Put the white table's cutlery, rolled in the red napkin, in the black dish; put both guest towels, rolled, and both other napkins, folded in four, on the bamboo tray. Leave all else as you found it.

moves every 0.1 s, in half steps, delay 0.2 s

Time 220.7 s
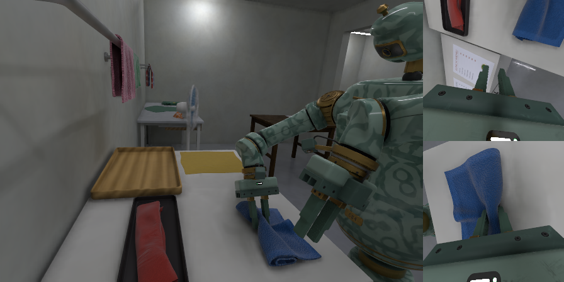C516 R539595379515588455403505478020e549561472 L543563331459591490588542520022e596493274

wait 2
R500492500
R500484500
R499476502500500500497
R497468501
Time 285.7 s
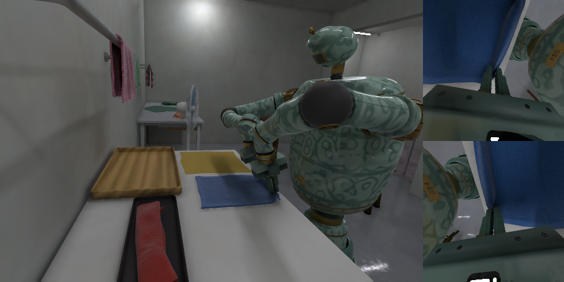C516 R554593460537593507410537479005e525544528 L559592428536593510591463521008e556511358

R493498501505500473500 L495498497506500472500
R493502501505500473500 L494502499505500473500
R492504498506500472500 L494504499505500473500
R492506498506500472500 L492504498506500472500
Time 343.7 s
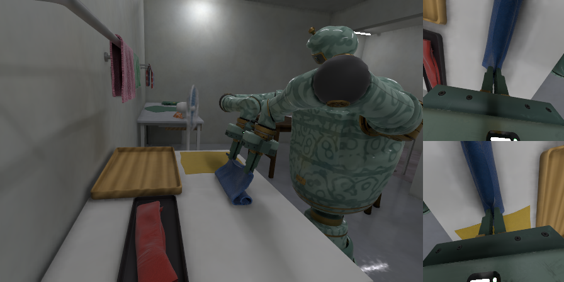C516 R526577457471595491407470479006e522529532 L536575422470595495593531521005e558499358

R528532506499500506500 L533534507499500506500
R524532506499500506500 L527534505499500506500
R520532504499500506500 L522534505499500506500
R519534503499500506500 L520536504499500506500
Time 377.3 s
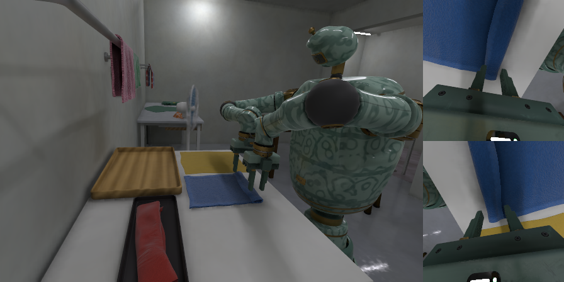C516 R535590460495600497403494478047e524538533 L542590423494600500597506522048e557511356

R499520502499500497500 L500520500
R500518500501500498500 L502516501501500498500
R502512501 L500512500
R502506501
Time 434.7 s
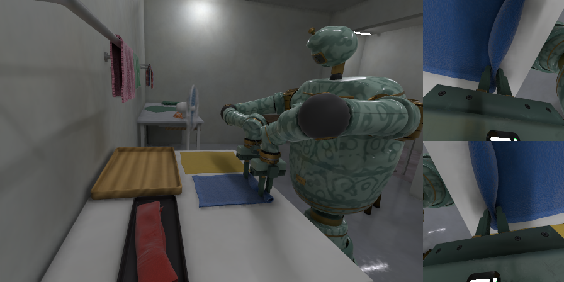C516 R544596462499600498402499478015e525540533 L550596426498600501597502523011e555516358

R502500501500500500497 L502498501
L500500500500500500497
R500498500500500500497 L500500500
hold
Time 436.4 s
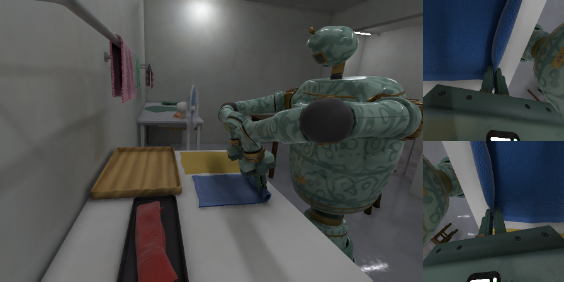C516 R541591461538592506410538480006e524538530 L549591426536593510590462521006e556519357

R489508499505500473500 L489508496506500472500
R492510498505500478500 L490512497504500477500
R494508499504500484500 L494510499503500486500
R497504501 L498504499502500492500
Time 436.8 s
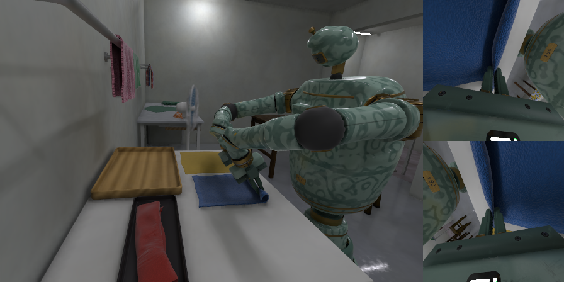C516 R539592461556582511420557482006e523539525 L546592425555582515580443518006e554524361

R500502500501500498500
hold
hold
R500498500500500500514 L502498501500500500514
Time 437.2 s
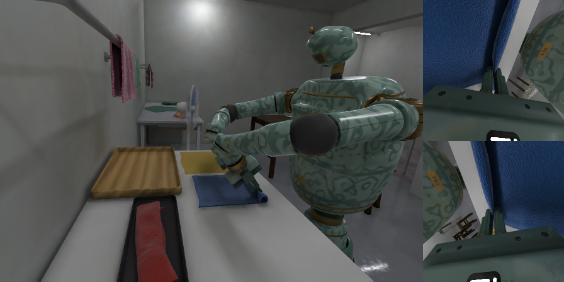C516 R538594460560579512423561482006e523540524 L545593425560579516577438518006e554525362

hold
hold
L500500500
R502500501
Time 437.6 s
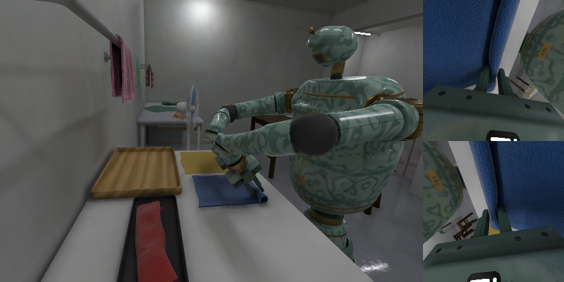C516 R538593460560579512423561483020e523539524 L545593425560579516577438518020e554525362

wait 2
R490488497499500506500 L490488497499500506500
R480478496499500511500 L480478496496500511500
R477474496498500512500 L476474494497500514500
R480476496496500511500 L478476495498500512500
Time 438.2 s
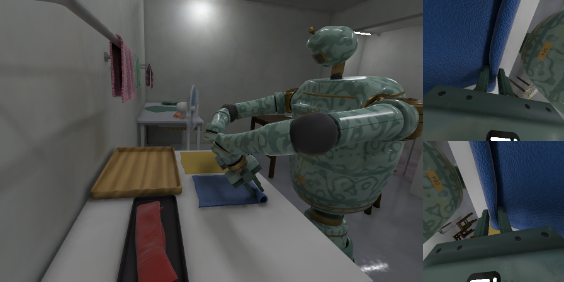C516 R537592460558581512421559482020e522537524 L544591425557581515579441518020e554523362

R486484497498500508500 L486484497498500508500
hold
hold
hold
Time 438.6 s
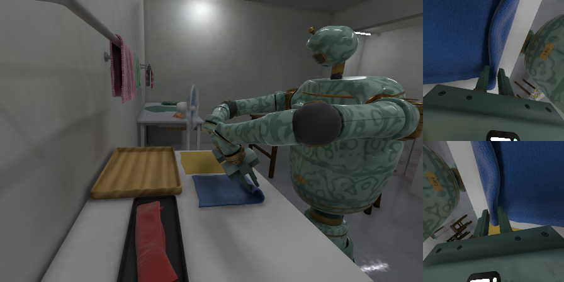C516 R533588459552585510417553481020e522535524 L540587424551585513583447519020e554520361

hold
R505500498498500508538 L504500502499500506538
R506500497497500514500 L505500503497500514500
R508500498495500522500 L507500504495500522500
R512502495494500528500 L507502504495500527500
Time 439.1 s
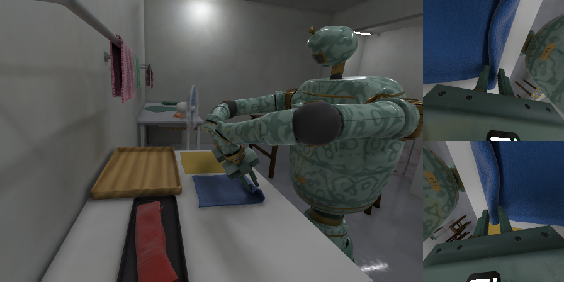C516 R533588459549587510415550481050e522535525 L540588424548587513584450519041e554519360

R512504495493500530500 L509502505495500529500
R511504497494500528500 L511502504493500530500
R514504499494500528500e505508512 L511504504492500532500e503474495
R513504500494500528500e503510511 L511506504494500528500e503476499
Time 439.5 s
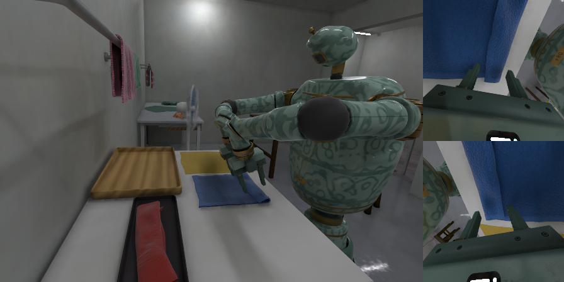C516 R535589458530595505407531479058e522535528 L542588425530595509593469521058e556515357

R511504501496500525500 L511504504496500523500
R509504500497500519500 L511504501498500517500
R506502501 L504502500497500510500
hold
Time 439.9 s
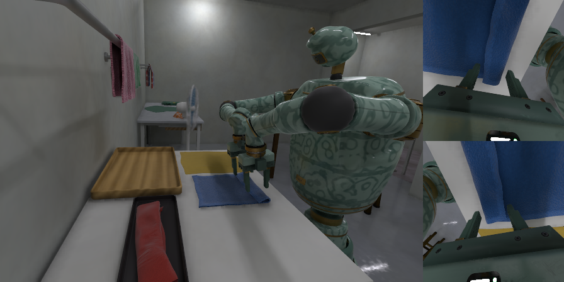C516 R538590458511599501403511478058e523536530 L544590426510599504597489522058e556512357

hold
hold
R510498503497500505540 L514498496500500504540
R520498509497500510540 L525498491500500509540
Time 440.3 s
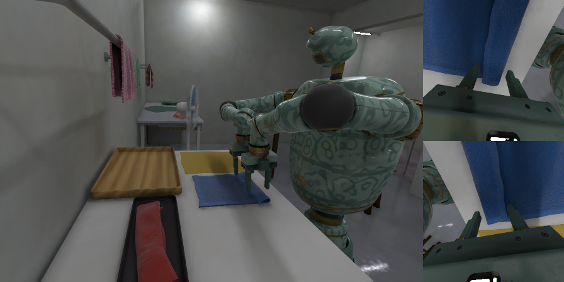C516 R538590459509600500403509478058e523536530 L544590426508600503597492522058e556511357

R523498512499500511540 L528498490499500511537
R519498511499500511512 L525498491497500510500
R512500507 L515498494
R505500503499500502500 L505500498499500502500
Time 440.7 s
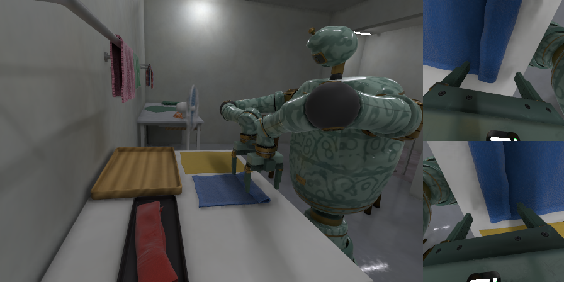C516 R542590460502600499402502478106e523536532 L549590424501600502597498523100e557510355

L503500499
hold
hold
hold
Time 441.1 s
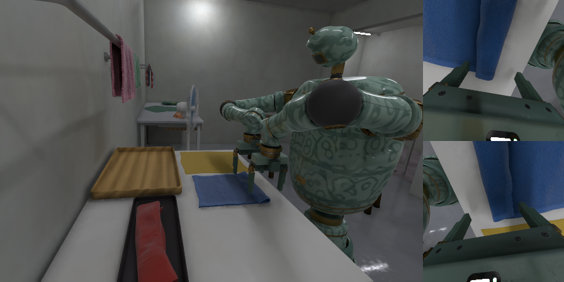C516 R543590461500600498402500478106e523536532 L551590424499600502597500522100e557509355

R500510500 L500510500
R502522501501500503500 L500522500499500502500
R502526501 L502528501
R502524501499500502500 L502526501501500503500
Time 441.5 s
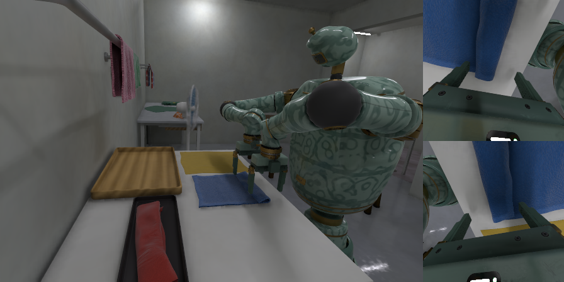C516 R543593461500600498402500478106e524537532 L551592424499600501597501523100e557511356

R500514500499500502500 L502514501
R500504500 L503504499499500502500
hold
hold
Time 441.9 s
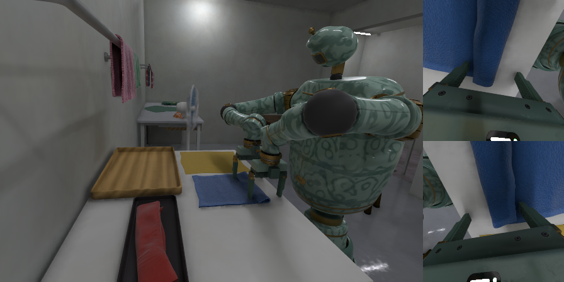C516 R543596461499600498402498478106e525540532 L551596424498600501597502523100e557514356

R502500501500500500497 L500498500500500500497
hold
R500498500500500500497 L500500500500500500497
R500498500
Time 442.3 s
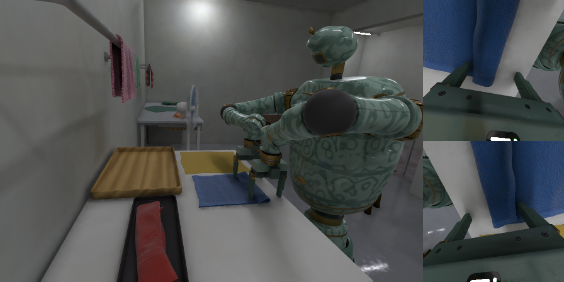C516 R543596461499600498402498478103e525540532 L551596424498600501597502523097e557514356

R500498500500500500497 L500500500500500500497
L502498501
R502500501500500500497 L502498501500500500497
hold
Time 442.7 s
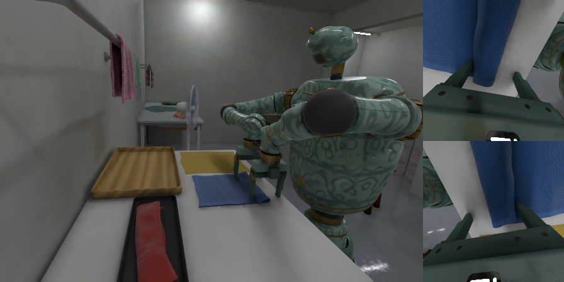C516 R543596461499600498402498478097e525540532 L551596424498600501597502523091e557514356

R502500501500500500497 L500500500500500500497
hold
R501498498500500500497 L502500501500500500497
hold
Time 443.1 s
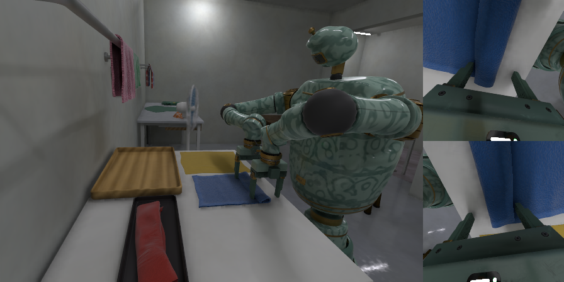C516 R543596461499600498402499478091e525540533 L551596424498600501597502523085e557514356

R500500500500500500497 L501498498500500500497
hold
R502500501500500500497 L500498500500500500497
hold
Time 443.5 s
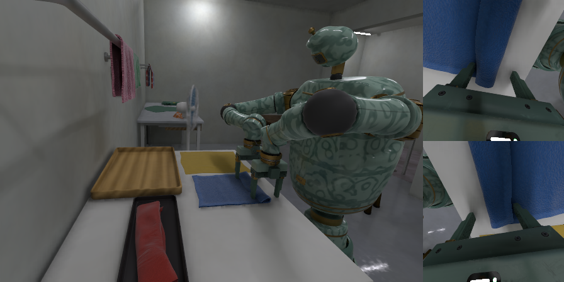C516 R543596461499600498402499478085e525540532 L551596423498600501597502523079e557514356

R500498500500500500497 L502500501500500500497
R500498500
R500498500499500502497 L502500501500500500497
hold
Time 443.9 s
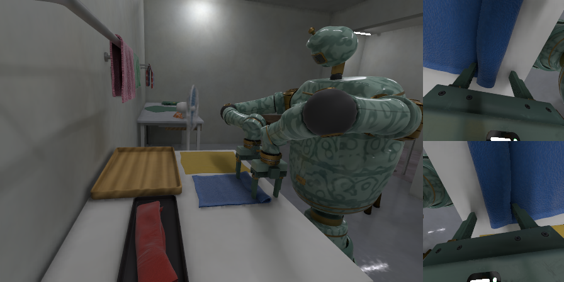C516 R543596461499600498402499478079e525540532 L551596424498600501597502523073e557514356

R502500501500500500497 L500498500500500500497
hold
R500500500500500500497 L500500500500500500497
hold
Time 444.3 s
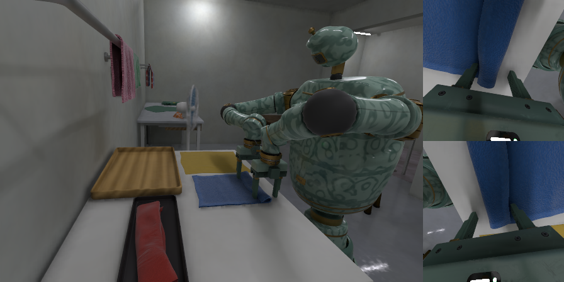C516 R543596461499600498402498478073e525540533 L551596424498600501597502523067e557514356

R502498501500500500497 L502500501500500500497
hold
R501500498500500500497 L501498498500500500497
R501500498
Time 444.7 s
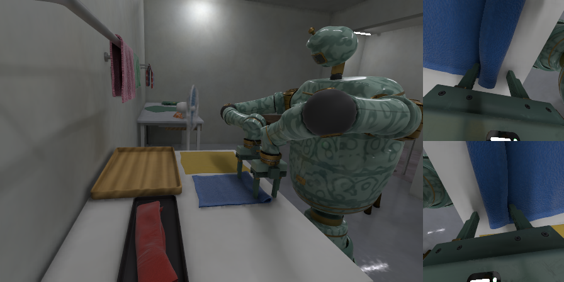C516 R543596461499600498402498478067e525540533 L551596424498600501597502523061e556514356

R500500500500500500497 L500498500500500500497
hold
R502498501500500500497 L502500501499500502497
hold
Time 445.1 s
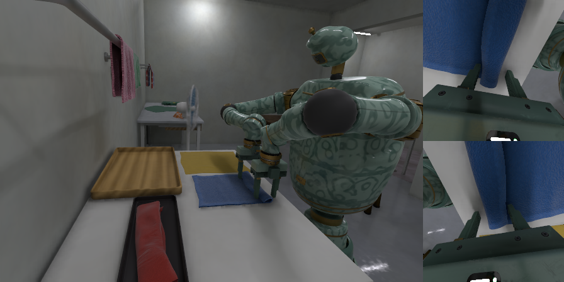C516 R543596461499600498402498478061e525540533 L551596424498600501597501523055e557514356

R500498500500500500497 L502500501500500500497
R500500500 L500498500
R500500500500500500497 L500498500500500500497
hold
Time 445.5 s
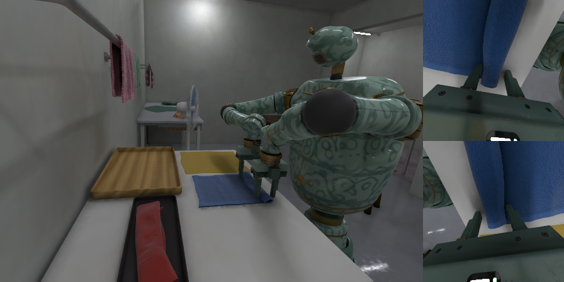C516 R543596461499600498402498478055e525540533 L551596424498600501597502523049e556513356

R502498501500500500497 L502500501500500500497
hold
R500500500500500500497 L500500500500500500497
R501500498
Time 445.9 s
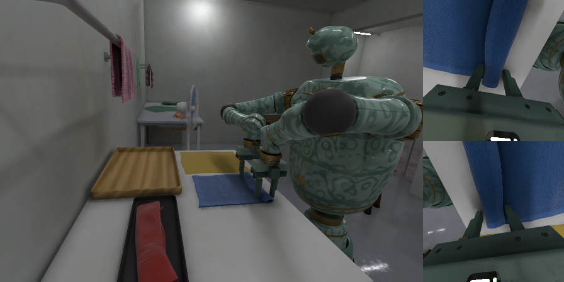C516 R543596461499600498402499478049e525540533 L551596424498600501597502523043e556513356

R503500499500500500497 L503498499500500500497
L503498499
R500498500500500500497 L500500500500500500497
R500498500
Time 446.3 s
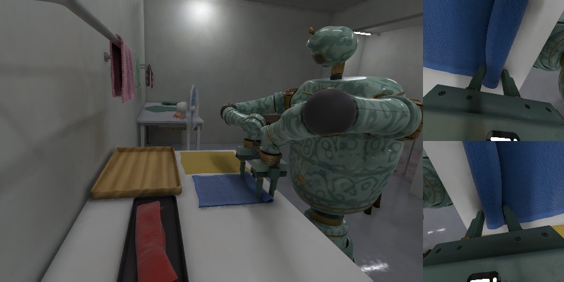C516 R543596461499600498402499478043e525540532 L551596424498600501597502523037e557513356

R500500500500500500497 L502500501500500500497
R502500501 L502498501
R502500501500500500497 L500498500500500500497
hold
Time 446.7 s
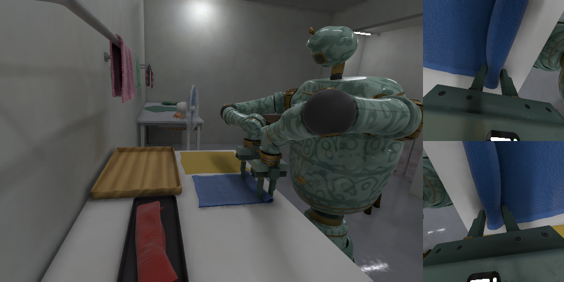C516 R543596461499600498402499478037e525540532 L551596424498600501597502523031e556513356

R500498500500500500497 L500500500500500500497
hold
R500498500500500500497 L502500501500500500497
hold
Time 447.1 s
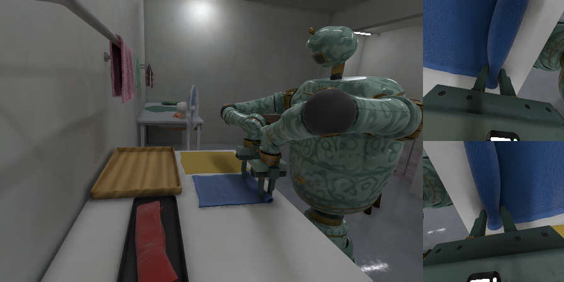C516 R543596461499600498402499478031e525540532 L550596424498600501597502523025e556514356

R502500501499500502497 L503498499500500500497
hold
R502500501500500500497 L500498500500500500497
R500498500501500498500
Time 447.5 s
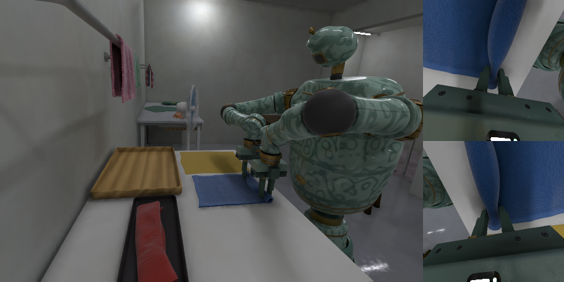C516 R543596461499600497402498478025e525540533 L551596424498600501597502523019e557513356

R498494499503500495497 L498496499501500494497
R498490499505500487500 L498490499503500486500
R496484498505500478497 L496484498505500478497
R496480500505500471500 L496480500505500473500
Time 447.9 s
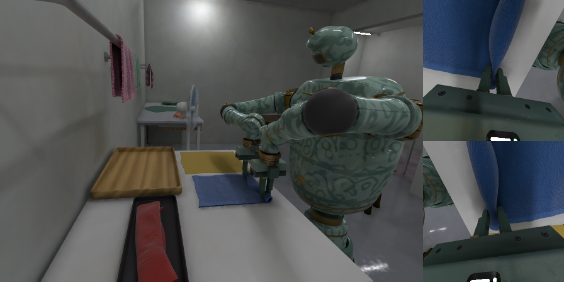C516 R543595461504600500403503478019e524539532 L550595424503600502597496523013e557513355

R494482499506500469497 L494482499507500470497
R492484498507500470500 L492484498507500470500
R490488497507500470497 L490488497506500469500
R488492498506500469500e499504486 L489492499506500469500
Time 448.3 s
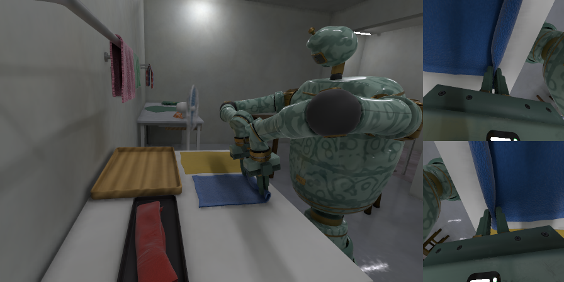C516 R541591461526597504406526479013e523536531 L549591423525597507594474522006e558514354

R488496498505500471497e498508483 L487496500507500470500
R488500498505500473500e497506480 L486500497508500473500
R486508497505500478500 L487508495505500478500
R486512497505500482500 L486512497502500483500
